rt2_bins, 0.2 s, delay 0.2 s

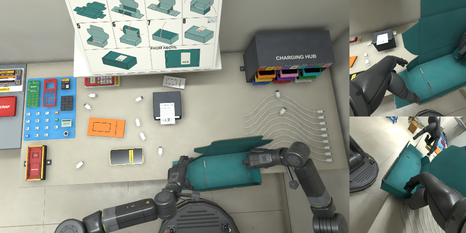R 449 -208 859, -1 -5 -100, 0 100 -5, 21, tips 15 29 125, 23 65 125, 7 65 125, -9 41 65, -21 39 59. L 425 60 892, -4 -47 -88, -100 -4 7, 96, tips 16 12 123, 24 -106 124, 6 -106 125, -10 -40 66, -21 -39 60. Base. Camera 421 124 1984, 22 -1 -98, -6 -100 0

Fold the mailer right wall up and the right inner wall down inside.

0 128 128 128 128 128 128 201 128 128 128 128 128 128 128 128 128 128 128 128 128 128 128 130 118 128 139 127 122 53 129 121 127 128 135 128 128 136 128 128 128 128 128 128 128 128 128 128
